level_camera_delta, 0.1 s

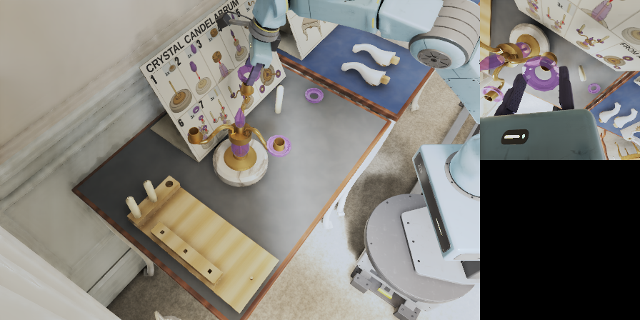R 20 644 702, -30 95 -6, -4 5 100, 54. Camera 878, -1 84 55, 100 1 0

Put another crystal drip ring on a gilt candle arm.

R496508501500499501491
